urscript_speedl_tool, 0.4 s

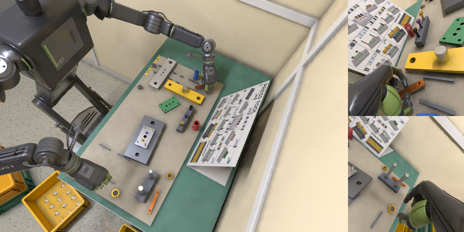R -207 795 165, 0 100 0, 93 0 -38, 14, tips 15 26 125, 15 67 125, 6 43 74, -10 41 66, -21 39 60. L 230 954 684, 0 100 0, -24 0 97, 3, tips 18 -33 107, 22 -57 109, 6 -45 63, -10 -42 56, -22 -42 51. Base. Camera 972, 6 88 46, 100 -7 0

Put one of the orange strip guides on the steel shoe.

speedl(in_tool([0.000, 0.000, 0.000, 0.00, 0.00, 0.00]), a=5) # right
rq_move(217) # right
set_thumb([0.000, 0.000, 0.000]) # right
set_index([0.000, 0.000, 0.000]) # right
set_middle([0.000, 0.000, 0.000]) # right
set_ring([0.000, 0.000, 0.000]) # right
set_little([0.000, 0.000, 0.000]) # right
speedl(in_tool([-0.006, -0.005, -0.041, 0.00, 0.00, 0.00]), a=5) # left
rq_move(255) # left
set_thumb([0.000, 0.000, 0.000]) # left
set_index([0.000, 0.000, 0.000]) # left
set_middle([0.000, 0.000, 0.000]) # left
set_ring([0.000, 0.000, 0.000]) # left
set_little([0.000, 0.000, 0.000]) # left
set_base([0.000, 0.000, 0.000])
